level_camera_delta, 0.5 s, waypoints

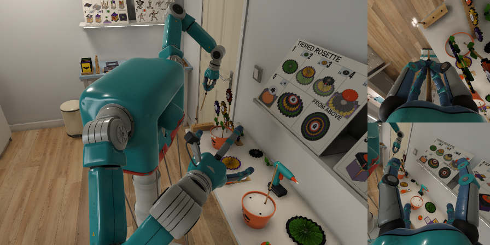R 98 376 482, 51 7 86, 79 37 -49, 126, tips 0 -73 123, 72 0 123, 0 72 123, -72 0 123. L 141 600 1345, -19 98 9, 88 13 46, 1, tips 0 7 123, 7 0 123, 0 -7 123, -7 0 123. Base. Camera 953, 1 52 85, 100 -1 0

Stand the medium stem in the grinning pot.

R500500500 L518408332488553503499t500490494i488500492m500514492r512500492 B500500500
